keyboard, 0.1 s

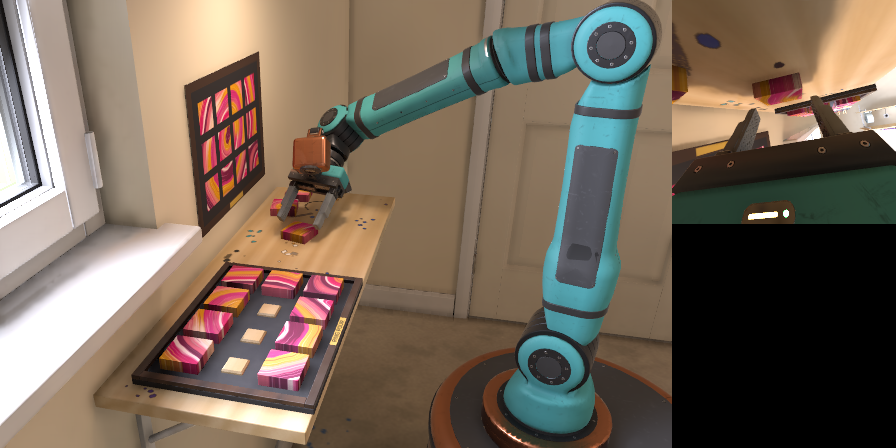R -69 494 1084, -37 60 -71, 89 0 -46, 72. Camera 1372, 0 42 91, 100 0 0

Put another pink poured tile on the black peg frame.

> f3
